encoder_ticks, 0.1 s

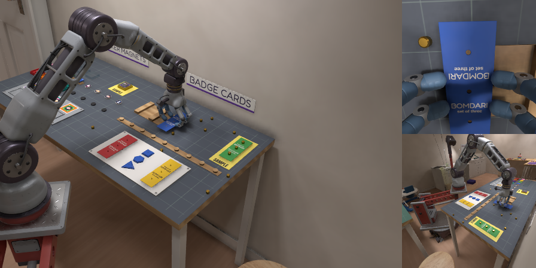R joints 54 42 87 0 51 -95, 681 -513 812, 0 0 -100, 76 66 0, 46, tips 19 -31 131, 18 31 131, -18 31 131, -18 -31 131. Torso joints 300. Base. Camera -576 -355 1657, 80 -17 -58, -18 -98 5
2667,2526,3039,2049,2625,963,46,19,-31,131,18,31,131,-18,31,131,-18,-31,131,300,0,0,2048

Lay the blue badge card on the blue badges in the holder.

2667,2526,3039,2049,2624,962,45,19,-34,134,18,30,131,-18,30,130,-18,-29,130,300,0,0,2048
